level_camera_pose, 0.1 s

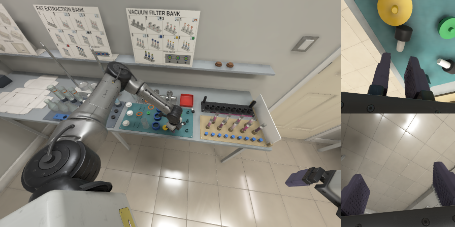R 329 316 -13, 0 100 0, 57 0 -82, 94. L 22 677 358, 0 100 0, 67 0 74, 24. Head 55 54. Camera 1516, 0 81 58, 100 0 0
R582579247500600500557500418094 L506669339500600500567500574024 E500500

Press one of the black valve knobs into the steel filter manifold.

L505669340500600500567500574036
